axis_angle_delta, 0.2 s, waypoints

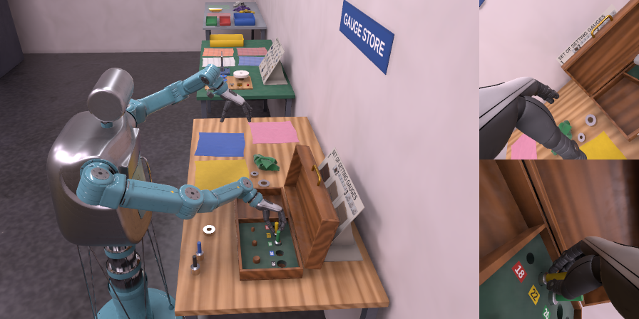R 648 -69 58, 15 -46 -88, 99 5 15, 7, tips 15 35 124, 25 58 126, 6 55 125. L 507 276 383, 0 0 -100, -100 0 0, 96, tips 15 12 123, 21 -106 124, 4 -106 125. Base. Camera 416 -1245 1143, 6 84 -53, 100 -7 0

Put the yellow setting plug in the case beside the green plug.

right position: 0.0 0.0 -0.1; rotation: -0.94 -0.33 0.06 0.8; gripper: 1.5; thumb: 0.0 -0.5 0.0; index: 0.0 0.6 0.0; middle: 0.0 0.6 0.0
left position: 0.0 0.0 0.0
base: 0.0 0.0 0.0
